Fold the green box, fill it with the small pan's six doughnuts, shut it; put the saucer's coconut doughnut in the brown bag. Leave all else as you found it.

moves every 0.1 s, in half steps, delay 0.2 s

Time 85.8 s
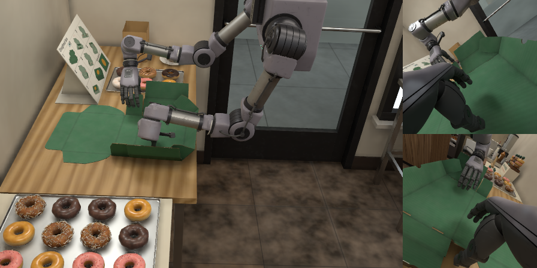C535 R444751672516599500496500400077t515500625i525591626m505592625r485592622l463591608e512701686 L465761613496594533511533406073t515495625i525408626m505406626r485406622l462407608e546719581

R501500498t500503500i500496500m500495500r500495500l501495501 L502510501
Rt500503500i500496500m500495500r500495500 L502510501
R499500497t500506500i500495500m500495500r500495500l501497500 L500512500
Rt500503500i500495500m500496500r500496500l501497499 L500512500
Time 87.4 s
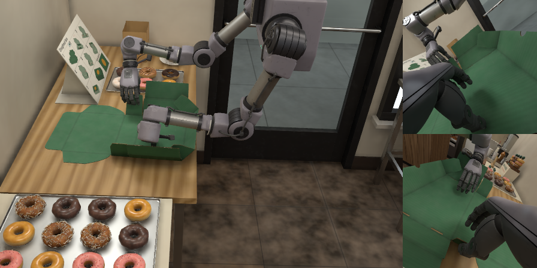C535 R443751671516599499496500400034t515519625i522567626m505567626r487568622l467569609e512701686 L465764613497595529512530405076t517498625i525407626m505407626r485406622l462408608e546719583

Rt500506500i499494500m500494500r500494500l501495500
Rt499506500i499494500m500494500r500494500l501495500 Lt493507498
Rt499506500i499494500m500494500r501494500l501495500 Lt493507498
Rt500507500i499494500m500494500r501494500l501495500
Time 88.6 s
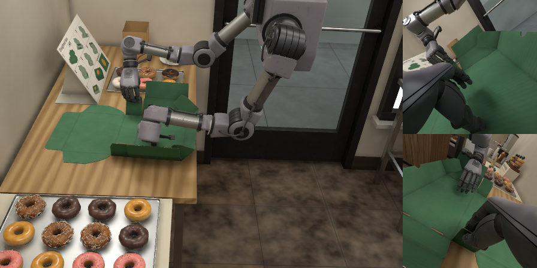C535 R443751671516599499496500400000t515536625i521551625m505551626r489551622l471552610e512701686 L465764613497595530513530405077t516499624i525407626m505407626r485406622l462408608e546719583

Ri499488495r500496498 Lt492508498
R506498499500500507500t503522491m500495498 Lt492509498
R515496498500500522500i499488495r500497499l500498499
R525496497501500532500 Lt491508498
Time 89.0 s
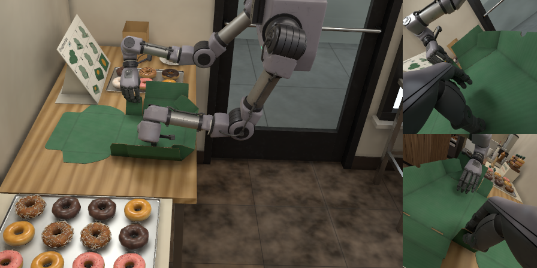C535 R444751671514599499496500400000t515538624i521549625m505550624r489550622l471549610e514703686 L465764613497595530513530405077t516499624i525407626m505407626r485406622l462408608e546719583

R528498497502500534500r500496498l500498499
R528498497502500534500 Lt492507499
R528500497502500534500 Lt492506499
R528502497501500536500
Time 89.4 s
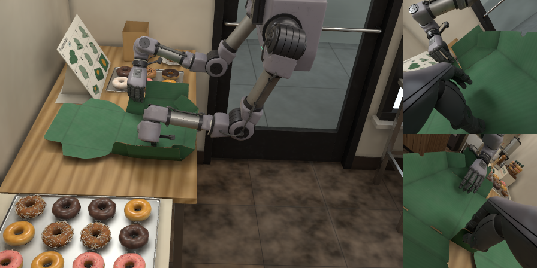C535 R448751670488599501496500400000t515537624i521549625m505550625r489550622l472549609e530713685 L465764613497595530513530405078t515500624i525407626m505407626r485406622l462408608e546719583

R528504497499500535500 Lt492506498
R529506499500500533500 Lt492506498
R529508499501500536500
R532510499501500532500 Lt492505499
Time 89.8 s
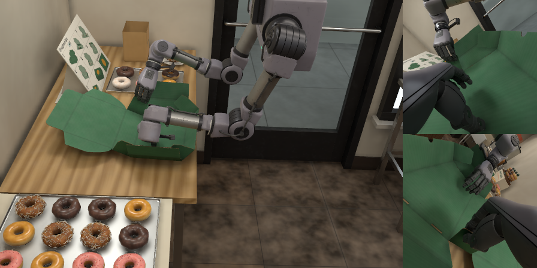C535 R453751670463593501496500400000t514537624i521549625m505550625r489549622l472549609e546720684 L465765613497595530513530405077t515499624i525407626m505407626r485406622l462408608e546719583

R534512498500500522500 Lt492504499
R536516499500500507500
R536522499500500493500r500497499l499500500
R534530498499500483500 Lt492503499
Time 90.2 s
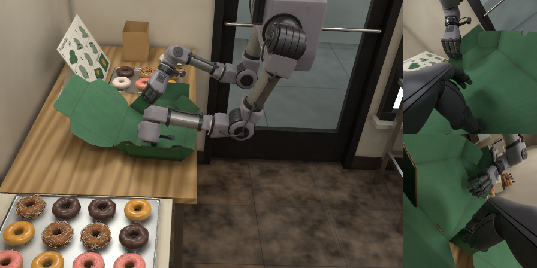C535 R459753670448585502497500400000t514537624i521549625m505549625r489549621l472548609e560723683 L465765613497595530513530405077t515499624i525407626m505407626r485406622l462408608e546719583

R533536500500500478500
R526532500500500481500 L502494501t493501500i500501500m500501500r500501500l500501500
R513520501 L503452499t493500500
R504508500499500494500 L499410497t503498501i500502500m500502500r500503500l500501501
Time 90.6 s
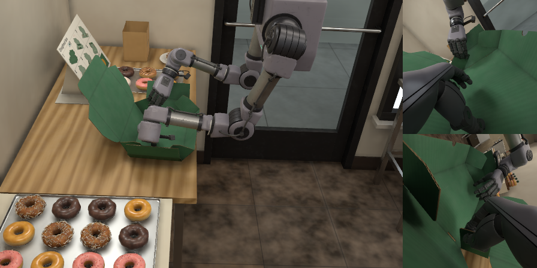C535 R466758669458591502497500400000t514538624i521549625m505549624r489549622l472549609e562723683 L465764613497595530513530405077t510500623i525407626m505407626r485407622l463408608e546719583

R502506501 L500398496t506493501m500501500r500502500
Rt505522492l499499500 L502402482t506497501i500501500r500501500l500502501
L500406455r500502500
L496416431t501493500i500504500m500503499r500503500l500501500
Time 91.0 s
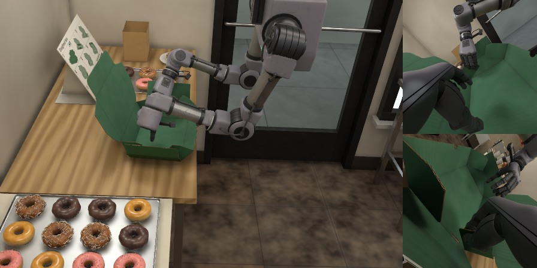C535 R466758670459591501497500400000t514538624i521549625m505549624r489549622l472549609e562723683 L465743612496595532512532406071t514495624i525409626m505408626r485409622l463410609e545719582

L499424423500502500500t500499500i500501500m500501500r500501500
Rt505522491l499498499 L500442415498504499500t500499500i500503500m500504500r500503500l500502500
Rl499498499 L502468400497508498500t500497500m500502500
Rl499499500 L503488391494512498500t501490500i500505500m500503500r500503500l500502500
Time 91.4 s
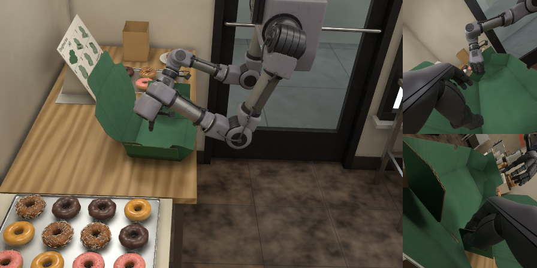C535 R466758670459591501497500400000t514538624i521549625m505550624r489549622l472549609e562723683 L465727595496595531510531406067t515493624i524411626m505410625r485411622l463412609e541717562

Rl499500500 L504494386492512497500t500499500i500501500m500502500
Rl499500500 L503504391498510499500t500501500m500501500r500503500l500502500
Rl499499500 L502522392512506500500i500502500m500503500r500502500
Rt506521491l499499500 L499542405522502500500t500501500i500503500m500503500r500503500l501502500
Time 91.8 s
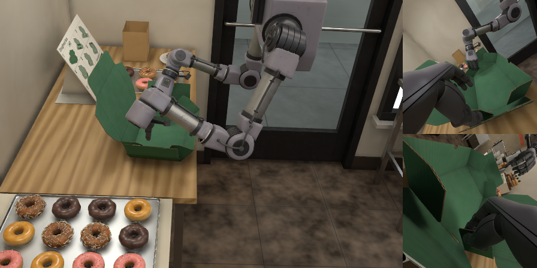C535 R466758669459591501497500400000t514538624i521549625m505550624r489549622l471549609e562723683 L465726571499596528502528404061t515489625i524413626m505413625r486414622l464414609e540709537

Rl499499500 L500560426523500501500t500497500i500501500m500501500
Rl499498499 L500574460519500500500t500490499i500503500m500502500r500502500l501502500
Rt505521491l499498499 L501588487514500500500t500498500m500503500
Rl499499500 L502572501509500501500t500496500i500504500r500501500
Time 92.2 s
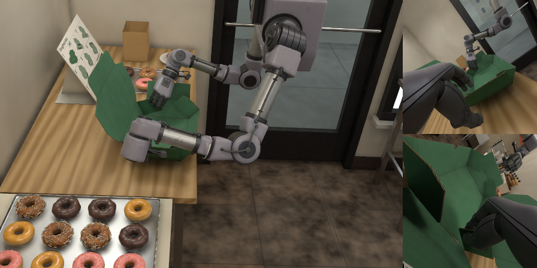C535 R466758669459591501497500400000t515538624i521550625m505550624r489549622l472549609e562723683 L465738555500590543501543410056t515487624i524416626m505415625r486417622l464417609e541704527

Rl499500500 L502536504t500504500i500501500
Rr500496498l499499500
Rl499499500
Rl499499500
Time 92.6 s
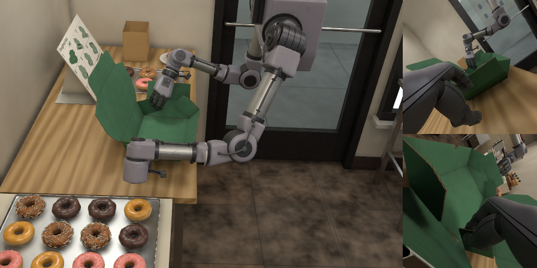C535 R466758669459591501497500400000t515538624i521550625m505550624r489549622l472549609e562723683 L465747556499588547501547412053t515487624i524419626m505418625r486418622l464418609e539705530

Rr500497499l499499500
Rl499498499
Rl499498499 L500500504
Rl499499500 L495498523500502500500
Rl498500500 L491494544500504500500
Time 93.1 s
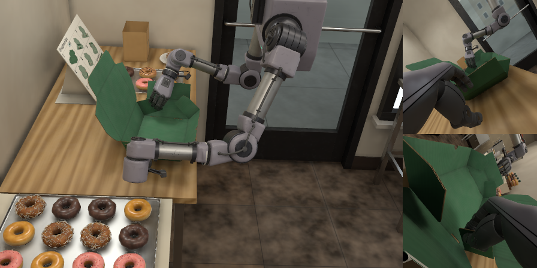C535 R466758669459591501497500400000t515538624i521550625m505550624r489549622l472549609e562723683 L465747556499588547501547412054t515488624i524419626m505418625r486418622l464418609e540705530

Rl498499500 L491486551500506500500
Rl499499500 L496482547
R503508499500502496500r500496498l499499500 L502480542
R504512500499502494500l499498499 L505480544
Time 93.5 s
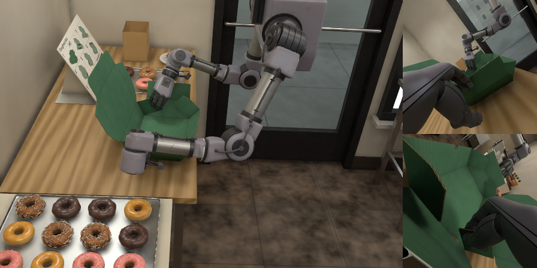C535 R466758669459591501497500400000t515538624i521550625m505550624r489549622l472549609e562723683 L463744566501589547498547412054t515488624i524419626m505418625r486418622l465418609e538708536

R504514500500500493500l499498499 L504482545
R506516502500500493500r500497499l498499500 L503484547
R506518502500502493500l498500500 L503488547
R506520502500502493500i499487494l498500500 L505494548498500499500
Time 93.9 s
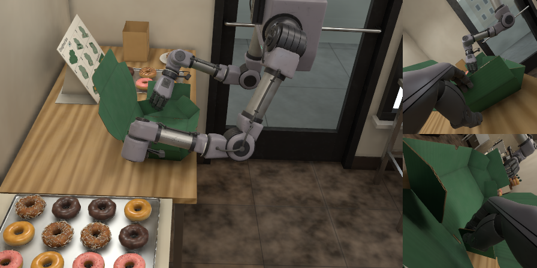C535 R467759669461592501497500400000t515538624i521550625m505549624r489549621l472548609e562723683 L464740576501589546498546411054t515488624i524419626m505419625r486418622l465418609e540711541

R506518502499500494500l498499500 L505500548496500500500
R506516502l498500500 L503502547493500500500
R506518502l498499500 L504508543493500500500
R504518500l499499500 L504512538494500501500
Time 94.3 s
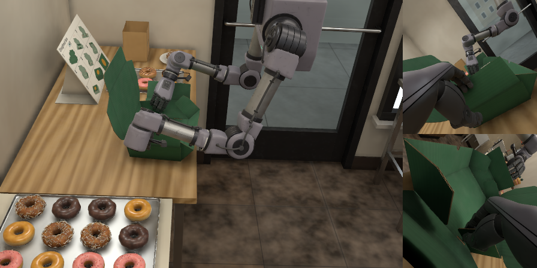C535 R468762669463593501497500400000t516538624i521550625m505550624r489549622l472549609e562723683 L465739586501590544498544410054t515488624i524419626m505419625r486418622l465418609e540714549

Rl499499500 L502510523497500501500
Rt503521491l499499500
Rr500496498l499498499
Ri499487495l499498499
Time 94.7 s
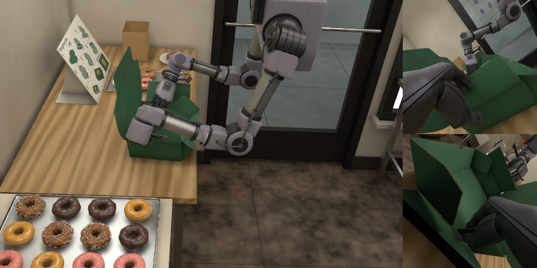C535 R469763669463593501497500400000t516538624i521550625m505550624r489549622l472549609e563723683 L465741591501591541498541409054t515488624i524419626m505419625r486418622l464418609e541716555

Rl499499500
Rl498500500 L501502503498500499500
Rl499500500 L501514510496500500500
Rr500497499l499499500 L500526514493500500500
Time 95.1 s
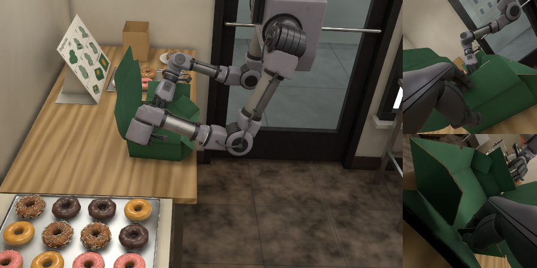C535 R469763669463593501497500400000t515538624i521549625m505549624r489549621l472549609e563723683 L465741591501591541498541409054t515488624i524419626m505419625r486418622l464418609e541716555

Rl499500500 L501536510493500500500
Rl499499500 L501538498493500500500i500500499
Rr500496498l499499500 L500536488492500502500
Rm500496499l499499500 L500530486492500502500
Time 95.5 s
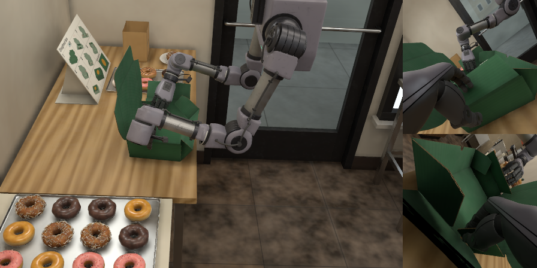C535 R469763669463593501497500400000t515538624i521549625m505550624r489549622l471549609e563723683 L465748592501593536498536407055t515488624i524417625m505419625r486418622l465418609e541716560

Rl499499500 L499522490494500498500
Rl499498499 Li500500501m500504500
Rm500496498r500497499l499498499 Li500502501m500507500
Rl499499500 Li500503501m500508500
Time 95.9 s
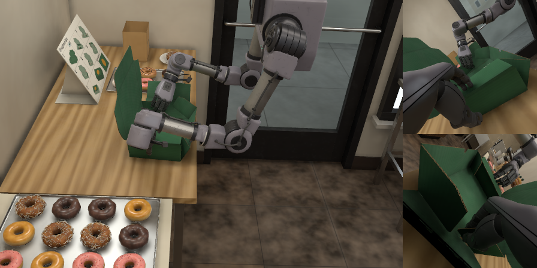C535 R469763669463593501497500400000t515538624i521549625m505550625r489549621l472549609e563723683 L465751590501594534498534406058t515488624i524416625m505413625r486418622l465418609e540716560

Rl499500500 Lm500509500
Rt503521492l499500500 Li500503500m500508500
Rl499499500
Rl499499500
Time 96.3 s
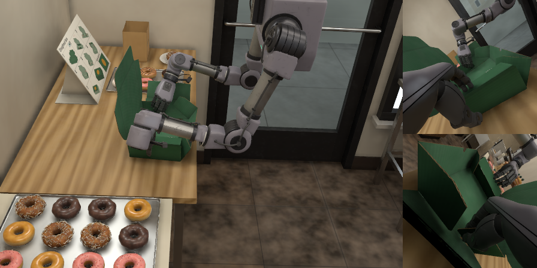C535 R469763669463593501497500400000t515538624i521549625m505550625r489549622l472549609e563723683 L465752590501594533498533406054t515488624i524419626m505418625r486418622l465418609e540716560

Rt502521491l499499500
R500500500500500500500l499498499 Li500499500
Rl499498499
Rr500496498l499499500
Rl499500500
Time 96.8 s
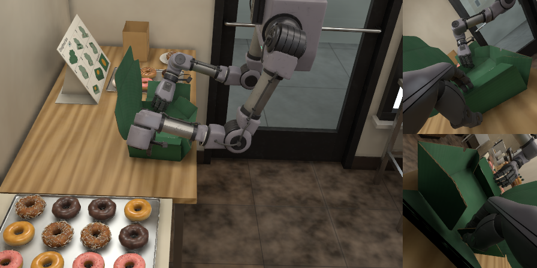C535 R469763669463593501497500400000t515538624i521549625m505550625r489549622l472549609e563723683 L465752590501594533498533406053t515488624i524420626m505419625r486418622l465418609e540716560

Rl499500500
Rt502514495i499492497m500497499r500498499l499499500
Rt500503499i500498499m500499499r500499500
Rt500499500i500501500m500501500r500501500l500501500
hold
Rt500501500i500502501m500502501r500502500l500502500 Lm500504500
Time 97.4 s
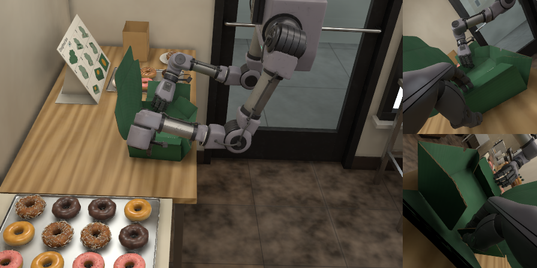C535 R469763669463593501497500400000t515536624i521549625m505550625r489549622l472549609e563723683 L465752590501594533498533406054t515488624i524419626m505419625r486418622l465418609e540716560

Rt500501499i500504501m500502500l500502500
Rt500498499i501506501m500504500r500504500l499504500 L502504497
Rt500493500i501513501m500510500r499508500l498508500
Rt500491500i502518499m500510500l497512501
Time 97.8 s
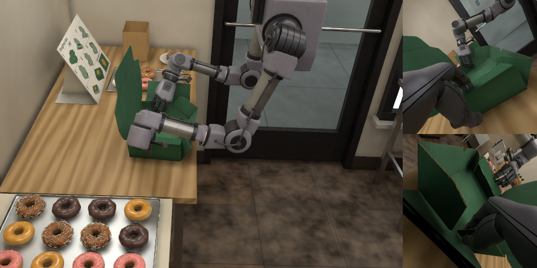C535 R469763669463593501497500400001t515535624i521550625m505552625r489551622l471551609e563723683 L465752590501594533498533406054t515488624i524419626m505419625r486418622l465418609e540716560

Rt500494500i501513500r499509500l498509500 Lm500504499
Ri500504499l499506500
hold
R502498501t500496501i500500499m500503501r500504500l499504500
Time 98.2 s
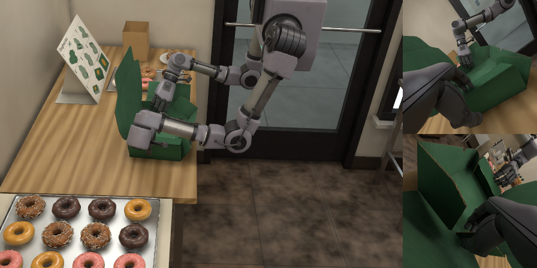C535 R469763669463593501497500400022t515527624i522566626m505562625r488560622l469562609e563723683 L465752590501594533498533406054t515488624i524419626m505418625r486418622l465418609e540716560

R500486504499500497500t500495501m500503500
R502468508498504492500i500503500m500504500r500504500l499503500
R508436510494512475500t500498500
R517414511490518463500i500503500m500503500r500503500l499503500
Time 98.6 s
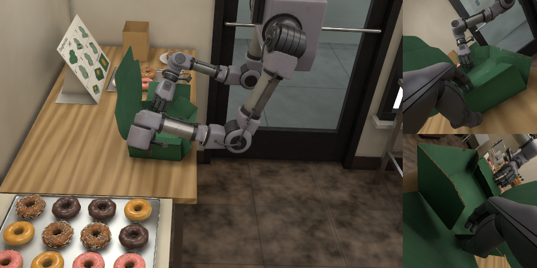C535 R469761670465594501496499400026t515524624i522565625m505565625r488565622l468566609e562723685 L465752590501594533498533406054t515488624i524419626m505418625r486418622l465418609e540716560

R526414512490522463500t500501500 Lm500504500
R543430511493524470500t500499500i500504500m500504500r500503500l499504500
R564454508496526483500t501500500m500503500
R578472504499528494500t500499500i500503500m500503500r500503500l499503500
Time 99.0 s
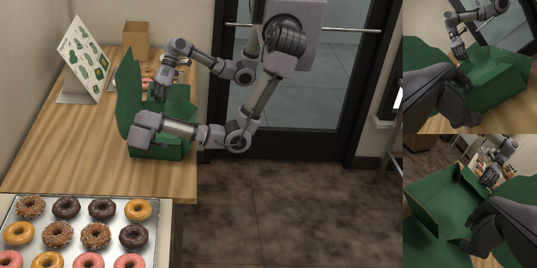C535 R474744672488599499482496402030t515523624i522568625m505568625r487568622l467569609e557722691 L465752590501594533498533406054t515488624i524419626m505419625r486418622l464418609e540716560

R587478505501530498500t500499500i500503500m500503500r500503500
R573482504500526500500i500502500m500502500l500502500
R541490502500514500500t500499500
hold
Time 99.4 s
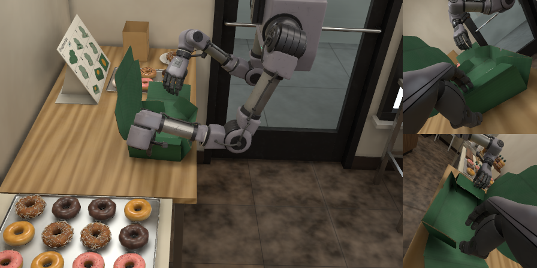C535 R491737674491600500461497408035t515522624i523572625m505572625r487572622l467573609e576723691 L465752590501594533498533406054t515488624i524419626m505419625r486418622l465418609e540716560

Lm500503500
hold
R503506499501498503500 L501502498
R505524496501494513500 L501500498
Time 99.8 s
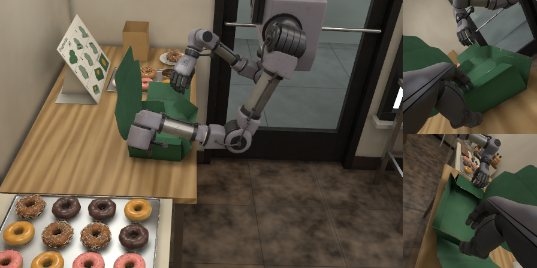C535 R494737674491600500458497409036t515521624i523572625m505572625r487573622l466573609e578722691 L465752590501594533498533406054t515488624i524419626m505419625r486418622l465418609e540716560

R507540493503492521500i500499500l500499500 L501496498
R509544494503494521500 L501494498
R507542497503496518500t500501500m500499500r500499500 L501494498
R504540500502498515500t500505499i500499500 L500494500
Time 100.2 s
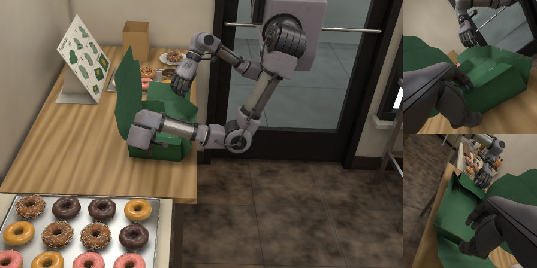C535 R494742673481598501462494408036t515521624i523572625m505572625r487573622l466573609e586721687 L465751590501594533498533406053t515488624i524419626m505419625r486418622l465418609e540716560

R502532501501500510500t500501500i500501500 L500496500m500501500
R500518500501500506500i500500501 L500498500
R500506500501500503500 Lm500500501
Ri500499500 Lm500499501
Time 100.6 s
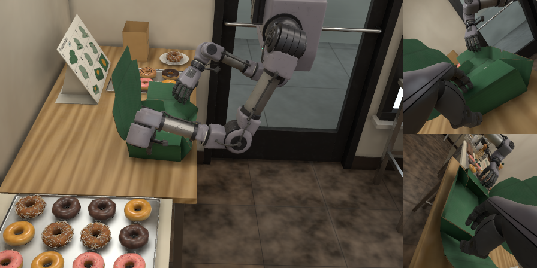C535 R495750673472596502464491407033t515524624i523572625m505572625r487572622l467573609e592720686 L465750590501594533498533406053t515488624i524419626m505420625r486418622l465418609e540716559

Rt500502500i500497499m500498500r500498500l500498500
Rt500505500i499494499m500495500r500495500l501495500
Lm500499500
Rt500504500i500496500m500495500r500495500l501495500
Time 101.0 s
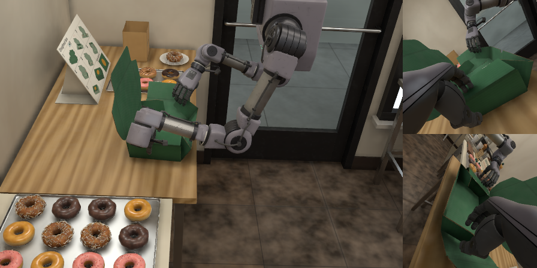C535 R495750673471596502464491407032t515524624i523570625m505571625r487571622l467572609e593720686 L465750590501594533498533406053t515488624i524419626m505420626r486418622l465418609e540716559

Rt500504500i500496500m500495500r500495500l501495500 Lm500499500
Rt500504500i500496500m500495500r500495500l501495500
Rt500504500i500496500m500495500r500495500l501495500
Rt500504500i500496500m500495500r500495500l501495500
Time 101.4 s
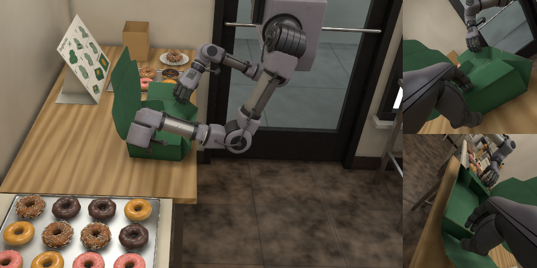C535 R495750673471596502464491407020t515529624i522564625m505564625r488564622l468565609e593720686 L465750590501594533498533406054t515488624i524419626m505418625r486418622l465418609e540716559

Rt500504500i500496500m500495500r500495500l501495500
Rt500504500i500496500m500495500r500495500l501495500
Rt500504500i500496500m500495500r500495500l501495500
Rt500504500i500496500m500495500r500495500l501494500
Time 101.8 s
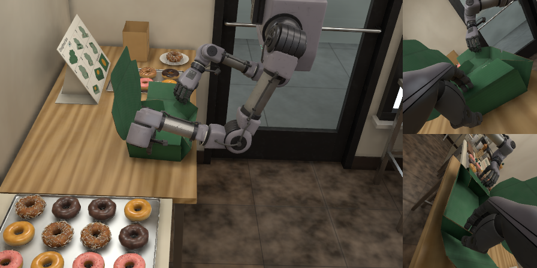C535 R495750673471596502464491407010t515534624i522559625m505558625r488558622l469559609e593720686 L465750590501594533498533406054t515488624i524419626m505418625r486418622l465418609e540716559

Rt500505500i500496500m500495500r500495500
Rt500505500i500495500
Rt500501500m500499500
Rt501507497i500498498m500498498r500496500l501497500
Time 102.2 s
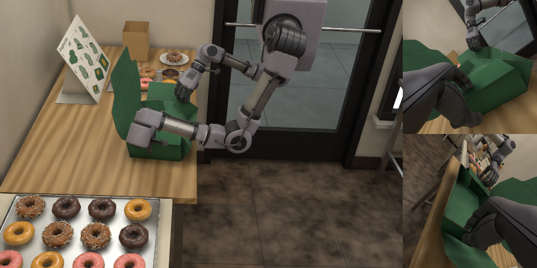C535 R495750673471596502464491407000t515538625i521554625m505553626r489552622l471553610e593720686 L465750590501594533498533406054t515488624i524419626m505418625r486418622l465418609e540716559

Rt501514494i500496497m500496497
Rt502518493i500494497
Rm500496498r500496498
Rt502515494
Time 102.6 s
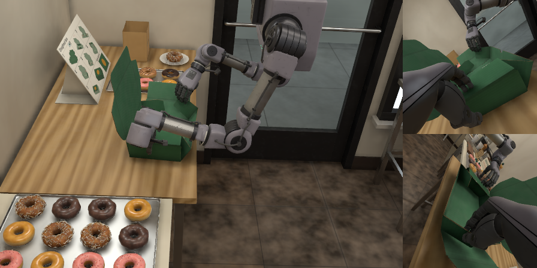C535 R495750673471596502464491407000t515540624i521553624m505552625r489550623l471550610e593720686 L465750590501594533498533406054t515488624i524419626m505418625r486418622l465418609e540716559

R499498497502496501500m500495498
R498498489505484503500
R493500481508474503500
R487504483508474498500
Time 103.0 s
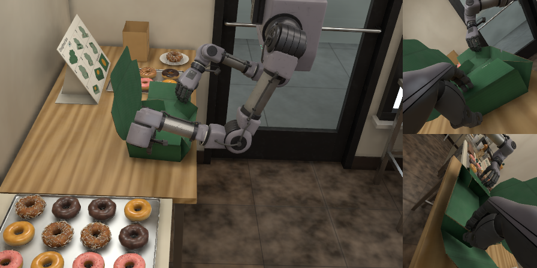C535 R495750672470596502467492406000t515540624i521553625m505552625r489550622l471549610e591720685 L465750590501594533498533406054t515488624i524419626m505418625r486418622l465418609e540716559

R483504487505478489500
R477506492502484478500
R473510494500488469500
R472512496498494466500
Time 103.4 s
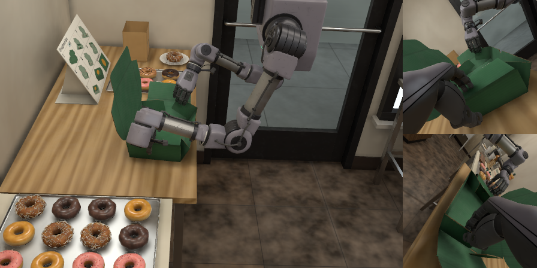C535 R492751669475597502484498401000t515540624i521552624m505552625r489550622l471549610e579722682 L465750590501594533498533406054t515488624i524419626m505418625r486418622l464418609e540716560

R472514499498498466500
R473516502496500465500
R477514502498500470500 Lm500501500
R487508501499500483500i500495498m500496498r500495497 Lm500502500
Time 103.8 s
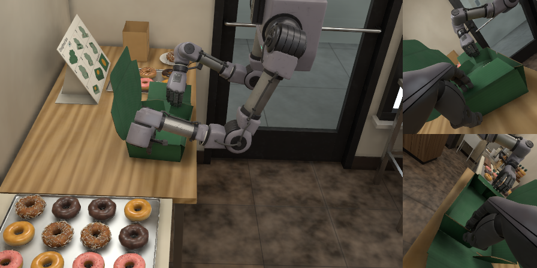C535 R487754669500600500489500401000t515540624i521552624m505552625r489550622l471549610e561723684 L465750590501594533498533406054t515488624i524419626m505417625r486418622l464418609e540716560

hold
hold
L502500508498500503500t500499500i500501500r500501500l500502500
L501500517496500507500t500498500m500501500r500504500l501503500
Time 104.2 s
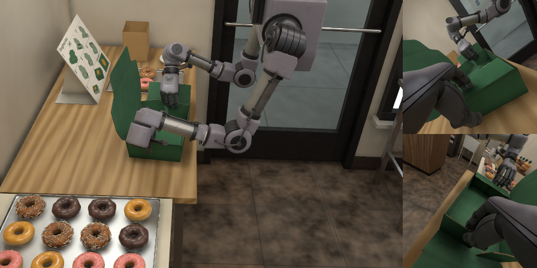C535 R485755669511599499489500401000t515540624i521552624m505552625r489550622l471549610e556722685 L465750590501594533498533406054t515488624i524419626m505418625r486418622l465418609e540716560

L500498522496500507500t500492500i500504500m500502500
L499498521496502507500t501488499i500506499m500502500r500505500l501504500
L501504517493502507500t501484498i499509499m500504499
L503510514491500511500t501489498m500505499r500504500l501505500
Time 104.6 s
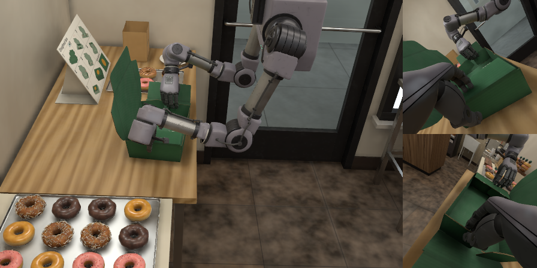C535 R485755669511599499489500401000t515540624i521552624m505552625r489550622l471549610e556722685 L465750593497595531497531405048t515483624i523421625m505420625r486421622l465420609e542717564

L504512512490498512500t500489498i499507499m500506499
Rt501512496i500496499m500497499r500497498 L504512509490498512500t500492499i499507500m500506500
Rt501504499i500499500m500499500r500499500 L501508506t499510502i500497501m500501501
Rt500499500i500501500m500501500r500501500 L501506503496500502500t499514502i501494501
